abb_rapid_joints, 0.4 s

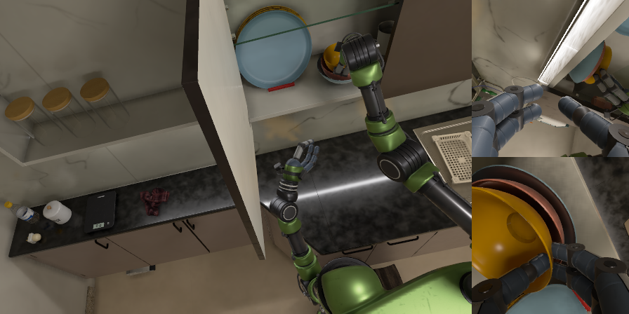R joints -28 90 59 -36 -95 -145, 747 46 710, 39 7 -92, -85 41 -33, 0, tips 0 -8 144, 12 6 146, -12 4 146. L joints 18 10 137 80 -35 160, 565 183 556, 72 -69 2, 21 25 95, 16, tips 0 17 145, 12 -16 146, -12 -16 147. Torso joints 702. Base. Camera -32 356 1474, 56 8 -83, -12 -98 -18
T_ROB_R: MoveAbsJ [-28.3,89.6,59.3,-35.8,-94.9,-144.9], vmax, fine, tool0;
T_ROB_R: g_MoveTo 0.0;
T_ROB_R: Set_thumb [0.0,-7.7,144.3];
T_ROB_R: Set_index [11.5,6.1,145.7];
T_ROB_R: Set_middle [-11.5,4.4,145.9];
T_ROB_L: MoveAbsJ [17.8,9.5,136.9,79.8,-34.8,160.1], vmax, fine, tool0;
T_ROB_L: g_MoveTo 15.8;
T_ROB_L: Set_thumb [0.0,16.9,145.1];
T_ROB_L: Set_index [11.5,-16.1,146.2];
T_ROB_L: Set_middle [-11.5,-15.9,146.8];
Set_torso [702.4];
Set_base [0.0,0.0,0.0];

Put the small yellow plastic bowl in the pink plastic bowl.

T_ROB_R: MoveAbsJ [-28.1,89.7,58.6,-35.3,-95.0,-144.5], vmax, fine, tool0;
T_ROB_R: Set_thumb [0.0,9.3,135.3];
T_ROB_R: Set_index [11.5,-9.8,137.8];
T_ROB_R: Set_middle [-11.5,-10.4,138.1];
T_ROB_L: g_MoveTo 16.2;
T_ROB_L: Set_thumb [0.0,17.5,145.3];
T_ROB_L: Set_index [11.5,-16.1,146.1];
T_ROB_L: Set_middle [-11.5,-16.5,146.8];
